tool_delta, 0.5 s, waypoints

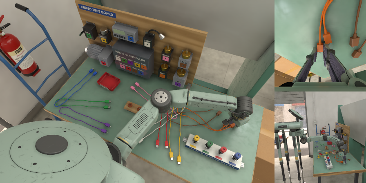R 474 985 433, 21 97 9, -38 0 93, 17. Base. Camera 1008, -5 83 56, 100 6 0

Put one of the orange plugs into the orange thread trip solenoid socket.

R492485500500500500483 B500500500
